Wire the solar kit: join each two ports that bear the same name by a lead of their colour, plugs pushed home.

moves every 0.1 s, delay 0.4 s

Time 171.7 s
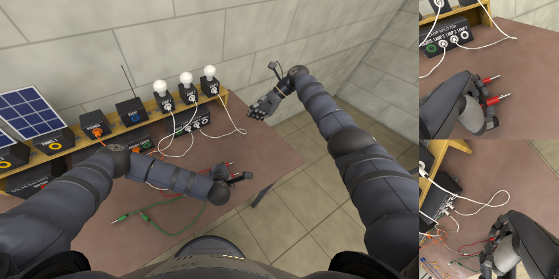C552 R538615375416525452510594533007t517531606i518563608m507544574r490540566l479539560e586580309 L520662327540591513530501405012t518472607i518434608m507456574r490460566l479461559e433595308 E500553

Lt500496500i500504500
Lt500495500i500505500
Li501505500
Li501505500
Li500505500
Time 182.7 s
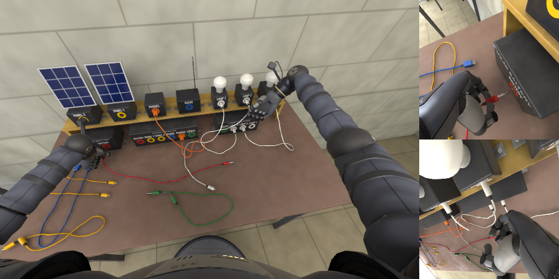C552 R539615375416525452509594533007t517531606i518563608m507544574r490540566l479539560e586580309 L382655348528589537593465512001t519466606i519444608m507454562r490456555l477458551e376597255 E500553

hold
hold
hold
hold
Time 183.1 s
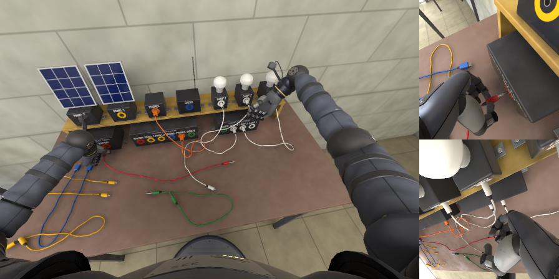C552 R539615375416525452509594533007t517531606i518562608m507544574r490540566l479539560e586580309 L382655352528589536593466512001t519466606i519444608m507454562r490456555l477458551e378598258 E500553

L499500502
L499500505501501500500
L499500507
L499500508
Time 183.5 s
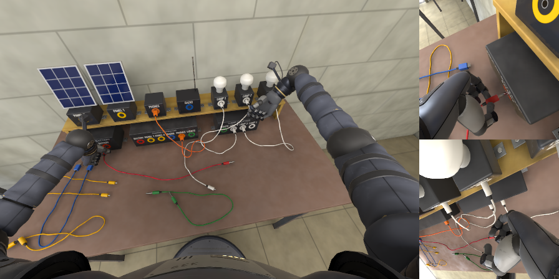C552 R539615375416525452509594533007t517531606i518563608m507544574r490540566l479539560e586580309 L382655352528589536593466512001t519466606i519444608m507454562r490456555l477458551e378598258 E500553

L499500509
L500499509
L500498509t501488494i503512492r500501501e502498509
L500499510t501486493i503514491
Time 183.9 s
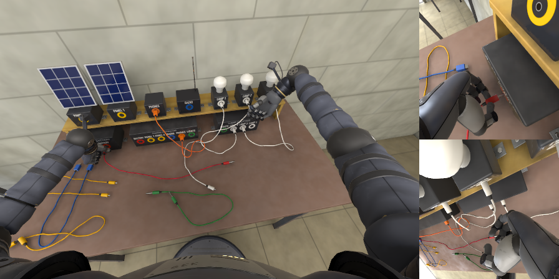C552 R539615375416525452509594533007t517531606i518563608m507544574r490540566l479539560e586580309 L381655354529589536593466511001t519466606i519444608m507454562r490456555l477458551e378598259 E500553

L501499510t501484491i504516489
L502498509t502482490i504517488
L502498510t503481489i505519486
R501501502 L502497512t503480488i505520485
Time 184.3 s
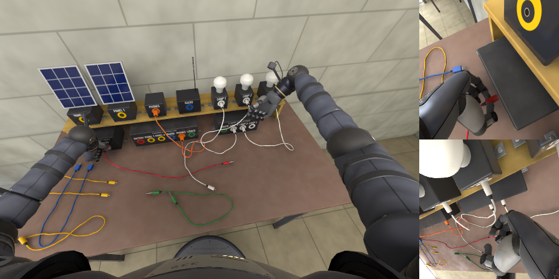C552 R539615375416525452509594533007t517531606i518563608m507544574r490540566l479539560e586580309 L381655358528589536593466511001t518465606i518444608m507454562r490457556l477458551e380598263 E500553

L502497512i505520486
L502497512501501500500
hold
hold
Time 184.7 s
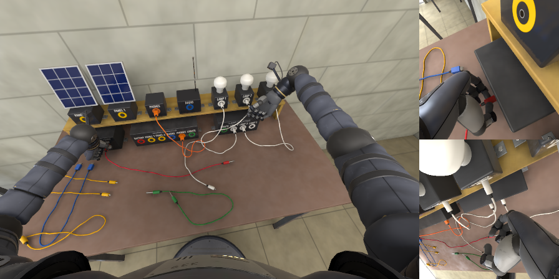C552 R539615375416525452509594533007t517531606i518563608m507544574r490540566l479539560e586580310 L381655359528589536593466512001t517464605i518443608m507454562r490457556l477458551e381599265 E500553

L502499504
L501499498500500500500
L501500497
R500501501
R500500499 L502499505
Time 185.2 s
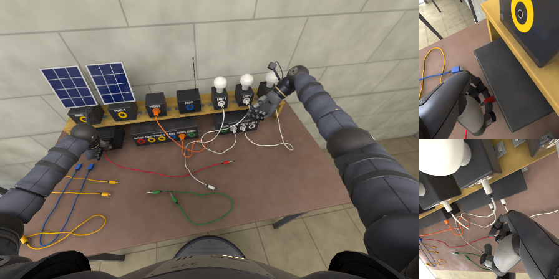C552 R539615375416525452509594533007t517531606i518562608m507544574r490540566l479539560e586580310 L381655359528589536593466512000t517464605i518443608m507454562r490457556l477458551e381599266 E500553

R499499499 L502498510t501485491i503516490
L501499507t501495497i501506497
L500499501t501501500i500499500
R501502502 L501500500t501502500i500498500
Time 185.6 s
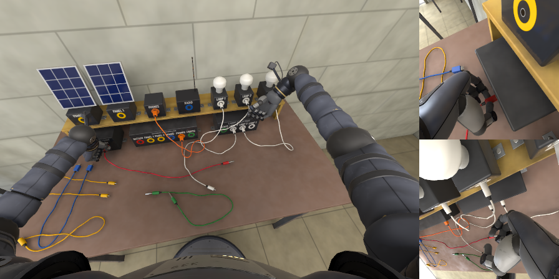C552 R539616375416525452509594533007t517531606i518563608m507544574r490540566l479539560e586580310 L381655357528589535593466512000t518464605i518443608m507454562r490457556l477458551e380599263 E500553

R501501501 Lt501503500i500498499
Lt501504502i500498500
Lt500503500
L500498500t500500499i500499500
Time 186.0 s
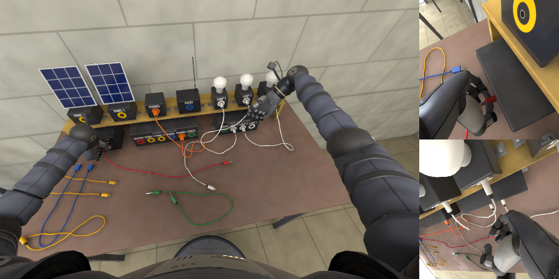C552 R538615375416525452509594533007t517531606i518563608m507544574r490540566l479539560e586580309 L381655357528589536593466512002t518465606i518441609m507454562r490457556l477458551e381599263 E500553

R499501497501496499500 L498491498500500499500t500499499
R498502493503492498500 L497481495500501497500
R497502488504488498500 L500470491502503493500i500498499m500501502r500501501l500501501
R497503485505485497500t500497500i500503500 L505463488503505489500t499500501i499499500m500502506r500500503l501502505e480480482
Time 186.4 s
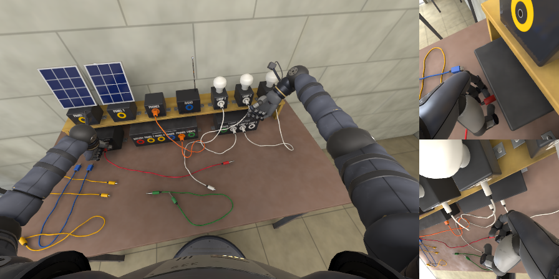C552 R539616375416525452509594533007t517531606i518562608m507544574r490540566l479539560e586580309 L381655358528589536593466512007t518469606i518439608m507454562r490457556l477458551e381599263 E500553

R496503484506483497500 L511465487503507486500m500502507r500502505l501501503
R496503484507482497500 L516469489504508484500m500501507r500501503l501502505
R496504484507482498500 L518472490504508482500m499500505r500503504l500500503
R496504484507482499500 L517474490503508482500m499500504r500502504l500500503
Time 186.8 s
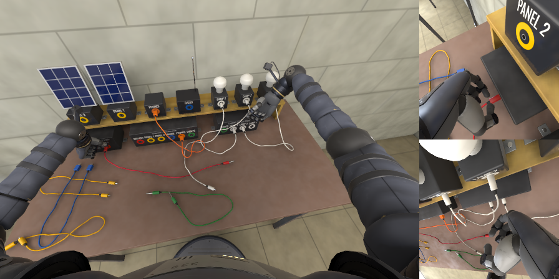C552 R538617370426531440506592539008t517530606i518563608m507544574r490540566l479539560e585580309 L382643354538585537590457507007t518468606i518437608m507456565r490457557l478459552e375593258 E500553

R496504483506482499500 L517474490502508483500m500500502
R496503483507482499500 L517474490502508483500r500500502
R496503484507482500500 L518474490501508483500m500499501l501500501
R496504484507482500500 L518475490501508482500r500499501
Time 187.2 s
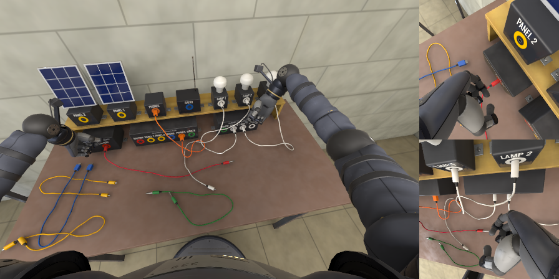C552 R537618363443539428499588548012t517528606i518565608m507544574r490540566l479539560e586581309 L389631350559573535579438496006t518468606i518437608m506457572r490460562l478460557e370588253 E500553

R496504484507483501500 L517474490501508482500r500499501l500501501
R495504484507483501500 L517475490500508483500l500501501
R495503484506482501500 L516477491499507484500
R495504484506482502500e504501497 L514480492499506486500
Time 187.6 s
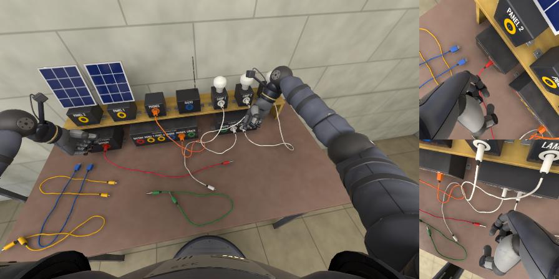C552 R536620355467548419484582556012t517528606i518565608m507544574r490540566l479539560e587583307 L398618345581552528557419486006t518468606i518437608m506456574r490460565l479460559e368585248 E500553

R494504485506482503500 L510484494499505490500
R493505486506483503500 L507489496500504493500
R492505487506483504500 L504495498500502496500
R491505488506482504500
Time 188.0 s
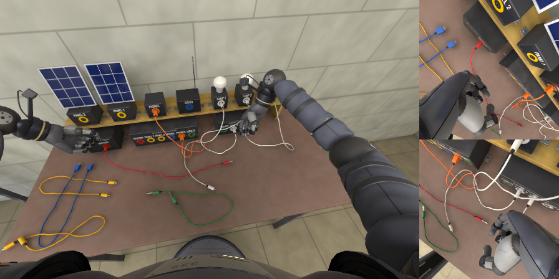C552 R534622349485555418469576557012t517528606i518565608m507544574r490540566l479539560e588584306 L405608341592534520537409482006t518468606i518437608m506456574r490460566l478461559e369587247 E500553

R490506489506482504500
R489507489505483505500 L500500500
R488507490505483505500
R488507492505482505500
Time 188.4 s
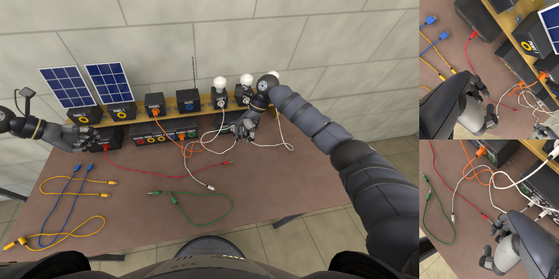C552 R532625343503562422451569553012t517528606i518565608m507544574r490540566l479539560e589586304 L407604339595525515528406481006t518468606i518437608m506456574r490460566l478461559e370588248 E500553

R487507493504482506500
R486507493503482506500
R485508493503483506500
R485508494503483506500
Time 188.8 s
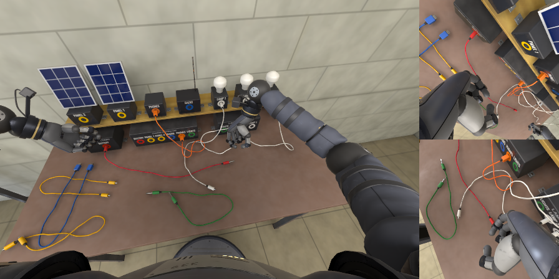C552 R528628339519569430434561543012t517528606i518565608m507544574r490540566l479539560e588588304 L407604339595525515528406481006t518468606i518437608m506456574r490460566l478461559e370588248 E500553

R485509494503482507500
R485509494502482507500
R485508494502483507500
R486508494501483507500
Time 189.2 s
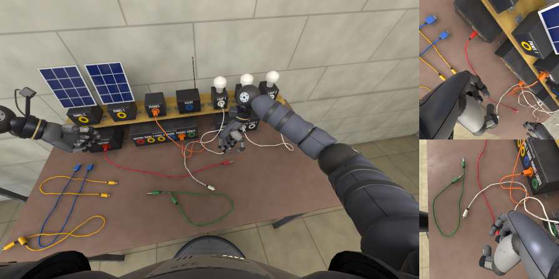C552 R522631337529575440419553526012t517528606i518565608m507544574r490540566l479539560e584590305 L407604339595525515528406481006t518468606i518437608m506456574r490460566l478461559e370588248 E500553

R486508493501482507500
R486508492501482507500
R486508492500483507500
R487508492499483507500
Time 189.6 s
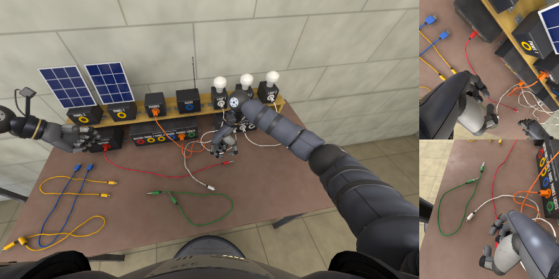C552 R515636334536580453409542502012t517528606i518565608m507544574r490540566l479539560e577593306 L407604339595526515528406481006t518468606i518437608m506456574r490460566l478461559e370588248 E500553

R487507491499482507500
R487507490498482507500e489497505
R488507489498483506500e490493507
R489507489498483506500e488496505
